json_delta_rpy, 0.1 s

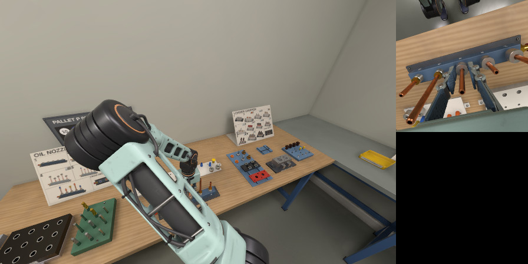R 393 -6 75, 1 0 -100, 1 100 0, 30. Base. Camera 2 102 741, 77 -31 -55, -37 -93 0

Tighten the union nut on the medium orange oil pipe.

{"arm": {"position": {"x": 0.3, "y": -0.1, "z": 0.4}, "rotation": {"roll": 0.1, "pitch": -0.1, "yaw": -1.4}, "grip": 0.01}}
